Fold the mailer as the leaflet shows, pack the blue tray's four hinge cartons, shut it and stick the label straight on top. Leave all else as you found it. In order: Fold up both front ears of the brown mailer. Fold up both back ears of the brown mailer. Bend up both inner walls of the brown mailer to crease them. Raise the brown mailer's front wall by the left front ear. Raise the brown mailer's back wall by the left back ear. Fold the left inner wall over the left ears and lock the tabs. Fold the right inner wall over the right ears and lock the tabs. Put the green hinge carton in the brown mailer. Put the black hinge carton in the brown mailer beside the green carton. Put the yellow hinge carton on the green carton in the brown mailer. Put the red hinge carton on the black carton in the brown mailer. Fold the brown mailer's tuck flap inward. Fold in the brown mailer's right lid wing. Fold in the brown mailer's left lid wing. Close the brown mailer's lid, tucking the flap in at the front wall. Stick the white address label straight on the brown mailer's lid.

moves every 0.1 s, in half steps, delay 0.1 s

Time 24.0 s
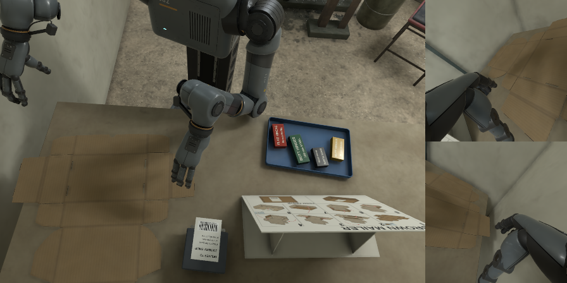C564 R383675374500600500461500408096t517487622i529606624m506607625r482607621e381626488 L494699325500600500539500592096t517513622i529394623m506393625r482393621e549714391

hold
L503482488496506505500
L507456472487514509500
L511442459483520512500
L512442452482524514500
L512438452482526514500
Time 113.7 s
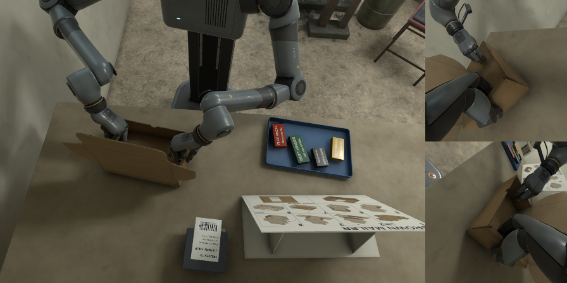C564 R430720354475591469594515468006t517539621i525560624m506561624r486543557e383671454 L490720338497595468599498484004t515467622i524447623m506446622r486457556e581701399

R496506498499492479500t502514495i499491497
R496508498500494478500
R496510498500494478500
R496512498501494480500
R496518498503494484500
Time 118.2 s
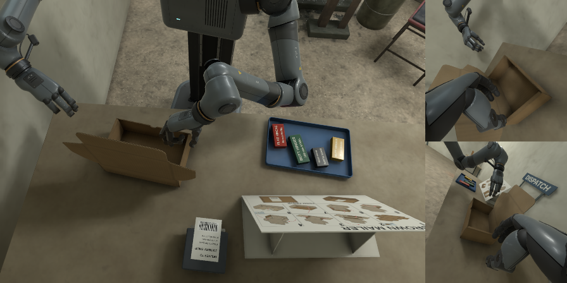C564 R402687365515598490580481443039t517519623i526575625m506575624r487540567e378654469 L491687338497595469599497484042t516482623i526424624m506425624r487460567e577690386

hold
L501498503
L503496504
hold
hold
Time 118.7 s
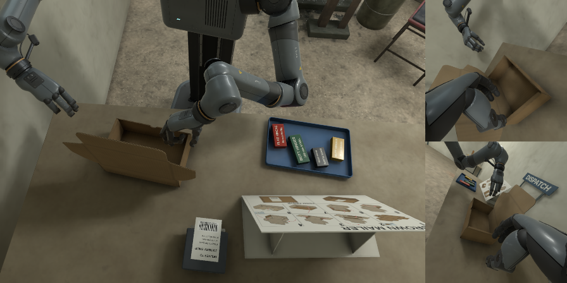C564 R402687365515598490580482443039t517519623i526575625m506575624r487540567e378654469 L491686338497595469599497484042t516482623i526424624m506425624r487460567e577690386

hold
B500500496
B500500483
B500500465
R496500503 L497500501 B500500453
L495500502 B500500456
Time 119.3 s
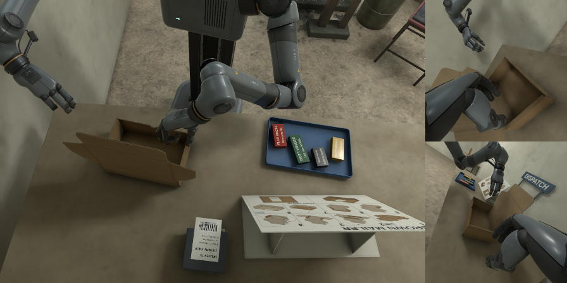C564 R396687372514598489576482438039t517519623i526575625m506575624r487540567e378654480 L483686340495595469597498478042t516482623i526424624m506425624r487460567e570690380

B500500472
hold
R507500495 L506500496e496506505
hold
R500500500
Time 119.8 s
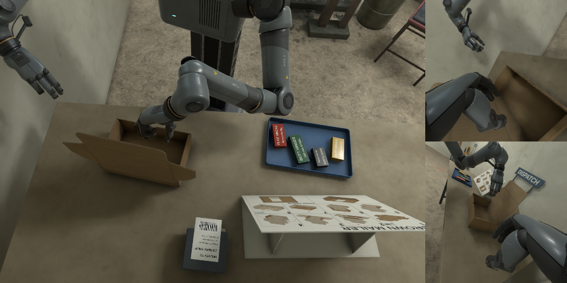C564 R389687380514598488571482433039t517519623i526575625m506575624r487540567e379654486 L474686342493595469596498471042t516482623i526424624m506425624r487460567e564691378

L499500502
L499500502
hold
hold
L536506499505490498500t500506500i500495500m500494500
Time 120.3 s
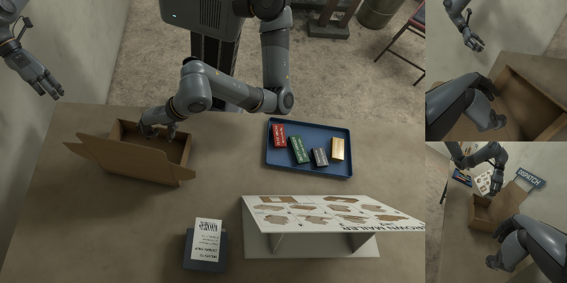C564 R389687380514598488572482433039t517519623i526575625m506575624r487540567e379654486 L474686342493595469596497471042t516482623i526424624m506425624r487460567e564691378

L573512500512482499500t500508500i501493500m500492500
L596514499512482499500
L602516500510484498500
L602516500507486499500
L602516500507488499500e557518552
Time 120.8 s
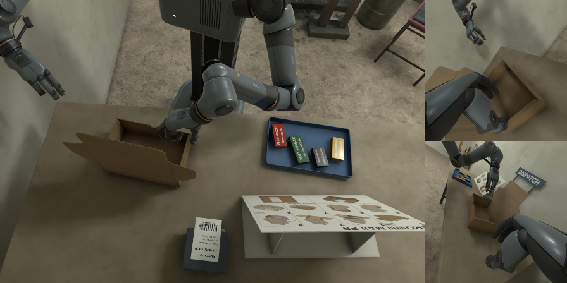C564 R389687380514598488572482433039t517519623i526575625m506575624r487540567e379654486 L492689342498597476599498483056t516490623i527417624m506417624r487460567e577694385

R500500500 L602516500507490499500
L605518499509490500500
L605518499508488497500
L602518500507488499500
L603518498507490499500e533508556
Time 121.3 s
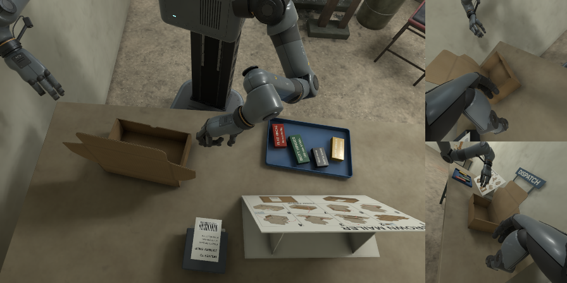C564 R389687380514598488572482433039t517519623i526575625m506575624r487540567e379654486 L522694342500598482600499495057t516490623i527417624m506417624r487460567e594698403

L605518499507490499500e532502553
L602518500507488499500e549484550
L602520500509488500500e549480550
L602518500509488500500
L605520499507488499500e532482544
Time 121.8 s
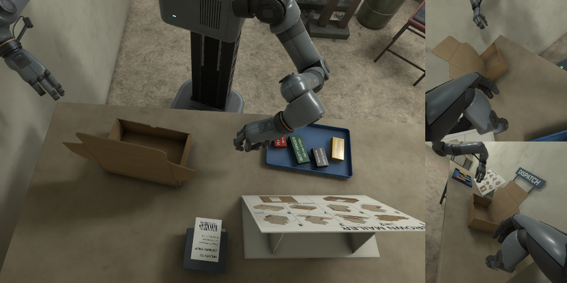C564 R389687380514598488572482433039t517519623i526575625m506575624r487540567e379654486 L550699342501599489600500505057t516490623i527417624m506417624r487460567e604696417

L602520500507488499500e539474543
L602520500509488500500e530478534
L602520500508488502500
L600524499506488501500e522480528
L599530501507488499500e529470527
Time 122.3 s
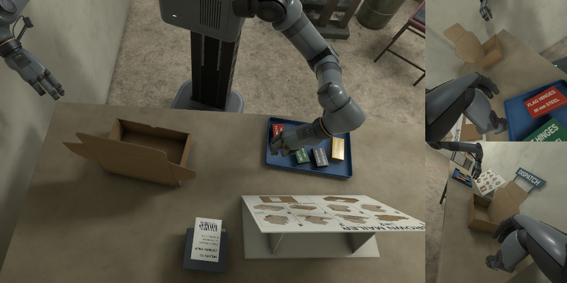C564 R389687380514598488572482433039t517519623i526575625m506575624r487540567e379654486 L575704342500600495599500515057t516490623i527417624m506417624r487460567e610692425

L590532501507488499500e520478518
L556522503504492500500e506492510
L520508501e503498504
hold
hold
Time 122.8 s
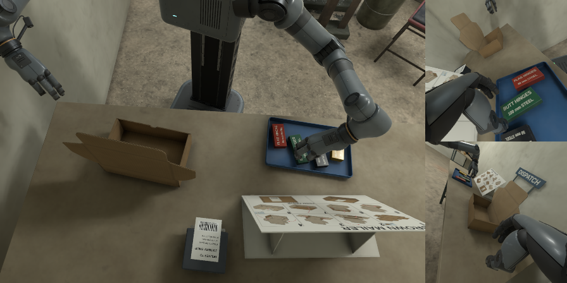C564 R389687380514598488572482433039t517519623i526575625m506575624r487540567e379654486 L593710343500600500597500523057t516490623i527417624m506417624r487460567e614688429

L493522528500504500500t501499500
L492546554500506500500
L495556542500506500500
L497552516
L497546501
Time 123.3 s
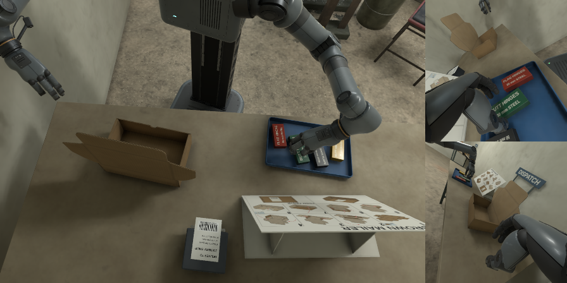C564 R389686380514598488572482433039t517519623i526575625m506575624r487540567e379654486 L592719350500600500598500519056t517489623i527417624m506417624r487460567e612691438

L501536498
L502518501
hold
hold
L498500499t500497500i500503500m500502500
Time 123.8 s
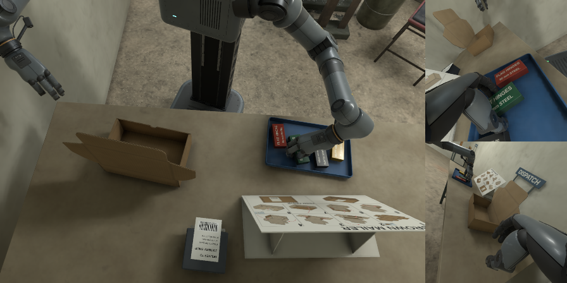C564 R389687380514598488572482433039t517519623i526575625m506575624r487540567e379654486 L592725350500600500598500519056t517489623i527417624m506417624r487460567e612692438

Lt500494500i500505500m500505500
hold
Li500505500m500505500
Lt500496500i500505500m500505500
hold
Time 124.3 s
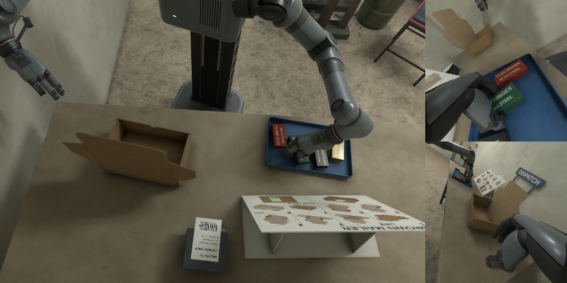C564 R389687380514598488572482433039t517519623i526575625m506575624r487540567e379654486 L591725350500600500598500519045t517483623i526423624m506422624r487460567e612692438

Lt500497500i500499500m500504500
Lt500497500m500504500
Lt500501500i500501500m500500501
Lt500495500i500504500m500502500r500500499
Lt500489498i499508499m500505498r500500497
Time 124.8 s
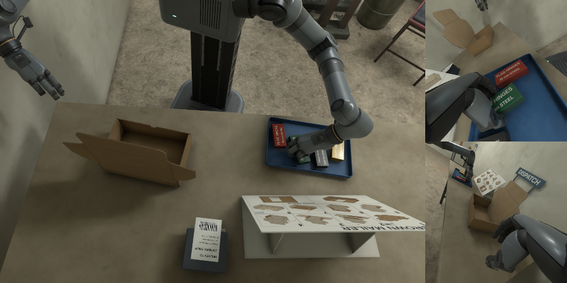C564 R389687380514598488572482433039t517519623i526575625m506575624r487540567e379654486 L591725350500600500598500519041t517482623i526425624m506425625r487460567e612692438

Lt501485497i499508499m500507498
Lr500500497
Lt501485497i499508499m500508498r500500497
Lr500500497
Lr500500497
Lr500500497
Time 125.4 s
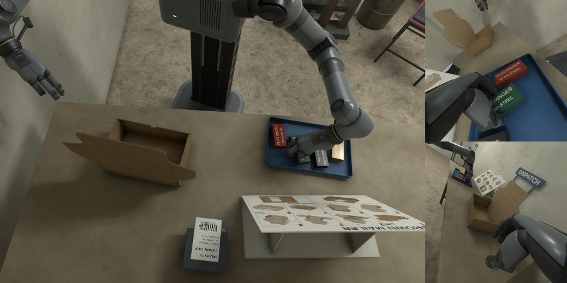C564 R389687380514598488572482433039t517519623i526575625m506575624r487540567e379654486 L591725350500600500598500519037t517480623i526426625m506427624r487459561e612692438

L500498500
L500488500r500499497
L500474500
L500468500
L494464499
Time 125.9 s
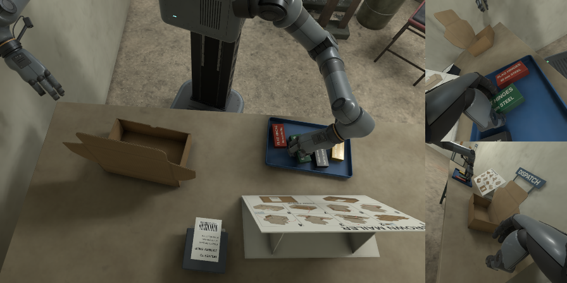C564 R389687380514598488572482433039t517519623i526575625m506575624r487540567e379654486 L591722350500600500598500519037t517480623i526426625m506427624r487459557e612691438

L461458494503504499500r500499499
L422456487505508498500
L399462485505510498500
L392470486504510497500
L392474488501510498500
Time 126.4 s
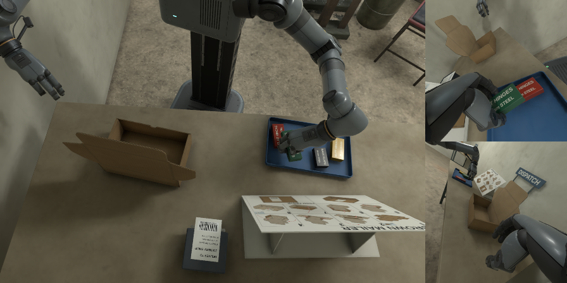C564 R389687380514598488572482433039t517519623i526575625m506575624r487540567e379654486 L578713348502600503599498514037t517480623i526426625m506427624r486458556e613690431

L392476488498508499500
L392478490498508499500
R500500500 L391480492498508499500
L391480492498508499500
L390480494497508501500
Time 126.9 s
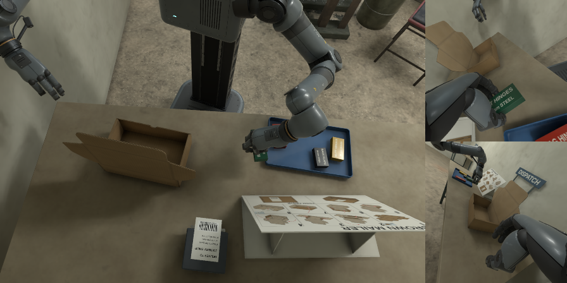C564 R389687380514598488572482433039t517519623i526575625m506575624r487540567e379654486 L546707345505600503600495505037t517480623i526426625m506427624r486458556e608689412

L390482494497508501500
L389484496496508500500
L388486497495506502500
L390488498496506503500e439508442
L390488498496508503500e432508443
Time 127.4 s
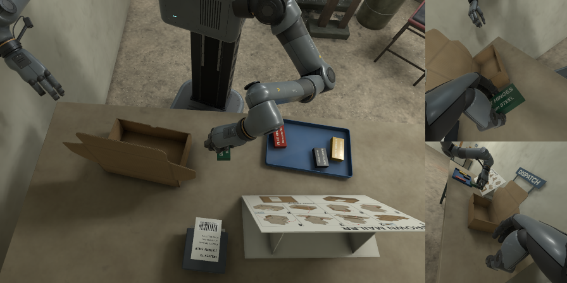C564 R389687380514598488572482433039t517519623i526575625m506575624r487540567e379654486 L516703344506600499600494499037t517480623i526426625m506427624r486458556e596689394

L387490499496508503500e429506444
L389494500496508503500
L388498502498508504500
L388502502498508504500
L390506503498508504500
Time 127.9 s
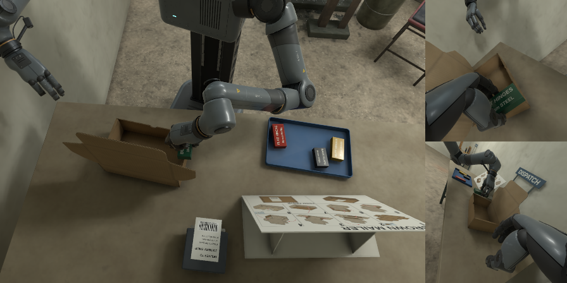C564 R389687380514598488572482433039t517519623i526575625m506575624r487540567e379654486 L489702344505600497600495492037t517480623i526426625m506427624r486458556e580690382

L391512505500510504500
L393520506502510505500
L397532506502510505500t502485497
L404544507502510505500
L426558507503508504500
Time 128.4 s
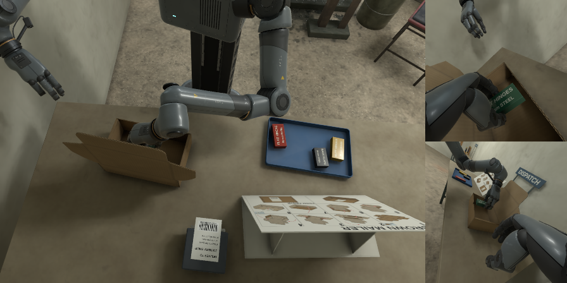C564 R389687380514598488572482433039t517519623i526575625m506575624r487540567e379654486 L458708345502600499598498483037t517480623i526426625m506427624r486458556e554688375

L451568505503504504500
L477562502
L495548502
L502534501
L502524501
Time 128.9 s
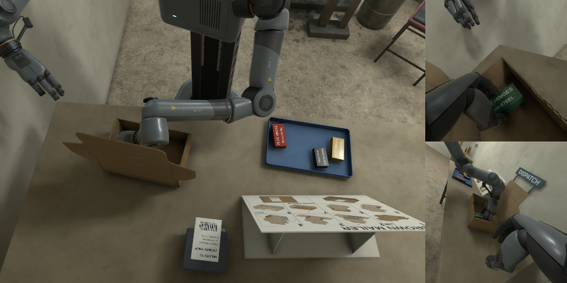C564 R389687380514598488572482433039t517519623i526575625m506575624r487540567e379654486 L449723346500600500598500480037t517480623i526426625m506427624r486458556e550692378

L500512500
hold
hold
L500500500500502500500t501489498i500506499m500505499
L500494500t500496500i500502500m500502500
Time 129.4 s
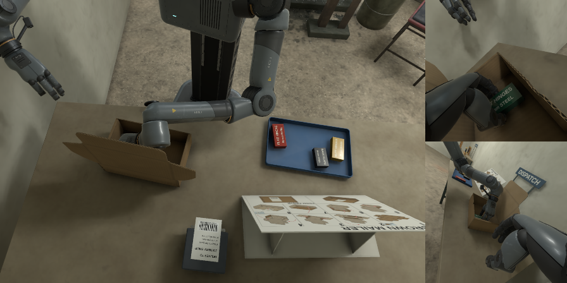C564 R389687380514598488572482433039t517519623i526575625m506575624r487540567e379654486 L449725346500600500598500480037t517480623i526426625m506427624r486458556e550692378

R499500502 L500470500t500501500i500499500m500499500
L504444500
L531430499500498500500i500499500m500499500
R503498499 L564430500501498498500t500501500i500499500m500499500
L590444497502498496500t500506500i501494500m500494500r500501504
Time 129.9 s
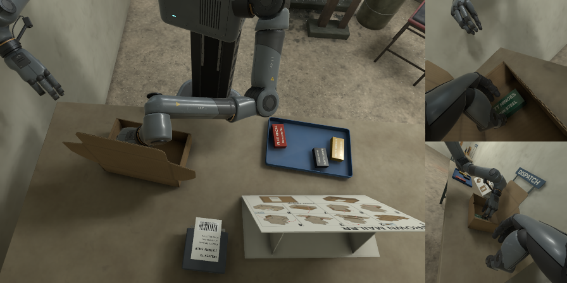C564 R389687380514598488572482433039t517519623i526575625m506575624r487540567e379654486 L453714346500600500598500480040t517481623i526425625m506425625r486458556e551690376

L603458494502496496500t500510500i501490500m500490500r500501505
R500500500 L609472495502496496500r500500506
L608478496502496496500r500501506e577504524
L610484497504494497500m500498500r500501505e575504529
L611488496504494497500e577500533
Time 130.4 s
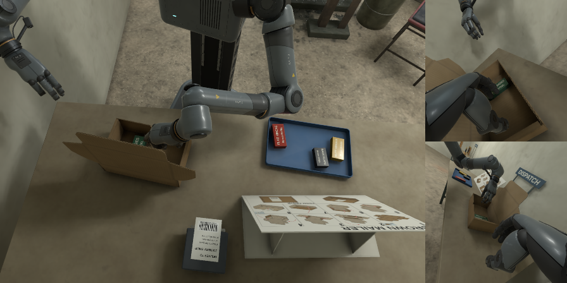C564 R389687380514598488572482433039t517519623i526575625m506575624r487540567e379654486 L483704345502600500599498484059t517491623i527415625m506415625r487459565e575690381

L614492495502494496500e578496537
L614494495501494498500r500500501
L614498495501494498500
L612500494503494499500
L614502493503494499500
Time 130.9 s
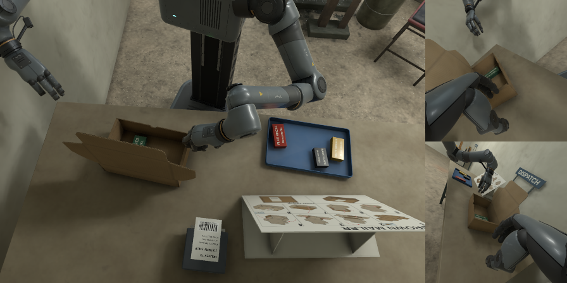C564 R389687380514598488572482433039t517519623i526575625m506575624r487540567e379654486 L513702343503600501599498490060t517491623i527415625m506415625r487459566e596688393

L612502494501494498500
L612504494501494498500e547494556
L612504494501494498500e538498554
L614506493500492500500
L614508493500492500500
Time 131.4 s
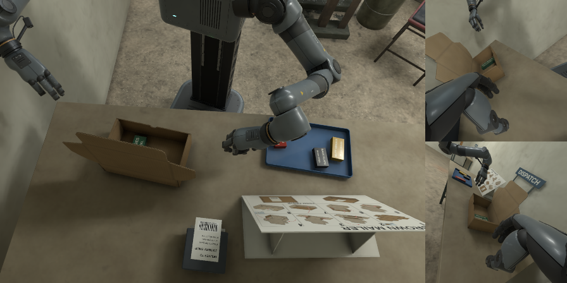C564 R389687380514598488572482433039t517519623i526575625m506575624r487540567e379654486 L543702342502600501600498496060t517491623i527415625m506415625r487459567e608687408

L614510493501494498500
L610508493500494500500
L610510493500492500500
L612510494500492500500
L612510494500494500500
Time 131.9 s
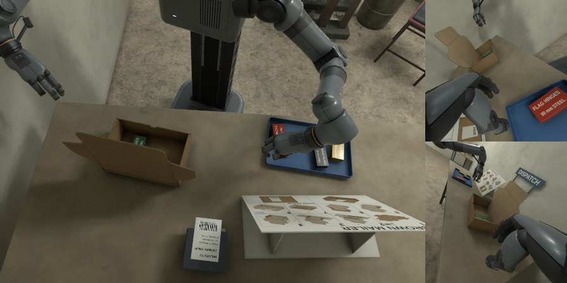C564 R389687380514598488572482433039t517519623i526575625m506575624r487540567e379654486 L573705340501600500600499502060t517491623i527415625m506415625r487459567e614685418

L612510494500494500500e524468518
L610512493501494498500e526462515
L610512493501494498500
L610516493500494500500
L600520495500494500500e518466500
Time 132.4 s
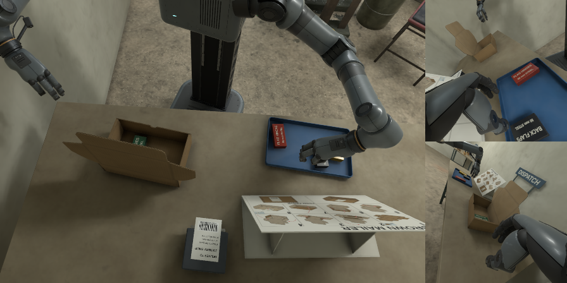C564 R389687380514598488572482433039t517519623i526575625m506575624r487540567e379654486 L599707338500600500600500507060t517491623i527415625m506415625r487459567e618680421

L562514496e517466502
L522504500e508482502
hold
R497502501 L496500500
hold
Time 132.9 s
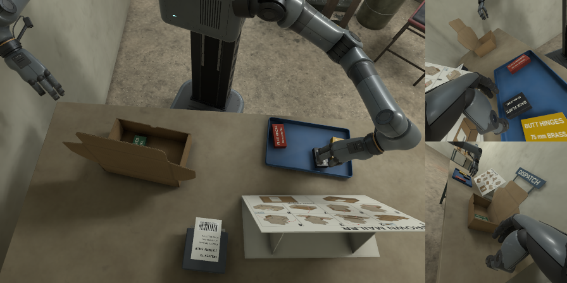C564 R389687380514598488572482433039t517519623i526575625m506575624r487540567e379654486 L610710337500600500600500509060t517491623i527415625m506415625r487459567e620674421

hold
L492526512500508500500t500499500i500501500m500501500
L483552521500516500500
L488560516500512500500
L496552505
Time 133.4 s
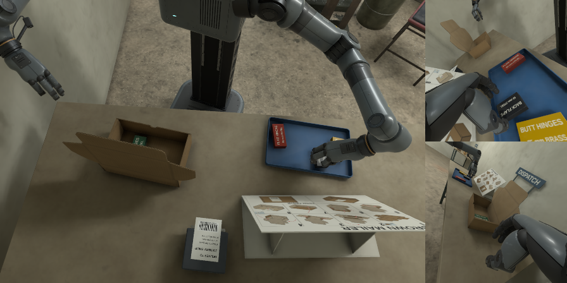C564 R389687380514598488572482433039t517519623i526575625m506575624r487540567e379654486 L608718340500600500600500502059t517491623i527416625m506416625r487459567e619677423

L499540502500502500500
L500530500
L500518500
hold
hold
